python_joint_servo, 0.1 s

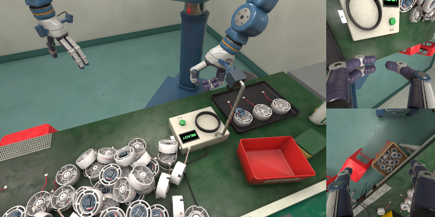R joints 125 0 67 0 -57 -90, 659 -225 191, 0 0 -100, 0 100 0, 126, tips 0 -75 146, 12 74 147, -12 74 147. L joints 138 29 115 30 -13 74, 527 241 125, 27 -38 -88, 50 -73 47, 18, tips 0 18 130, 12 -17 131, -12 -17 131. Torso joints 709. Camera 987 343 527, -58 -32 -75, -45 89 -4
right.servo_j([2.178, 0.000, 1.165, 0.000, -0.997, -1.571])
right.gripper.move(0.126)
right.move_thumb(0.000, -0.075, 0.146)
right.move_index(0.012, 0.074, 0.147)
right.move_middle(-0.012, 0.074, 0.147)
left.servo_j([2.408, 0.507, 2.004, 0.519, -0.226, 1.286])
left.gripper.move(0.018)
left.move_thumb(0.000, 0.018, 0.130)
left.move_index(0.012, -0.017, 0.131)
left.move_middle(-0.012, -0.017, 0.131)
torso.move(0.709)

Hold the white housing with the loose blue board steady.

right.servo_j([2.176, 0.000, 1.162, 0.000, -0.998, -1.571])
left.servo_j([2.356, 0.500, 1.893, 0.200, -0.365, 1.644])
left.move_index(0.012, -0.017, 0.130)
left.move_middle(-0.012, -0.017, 0.130)
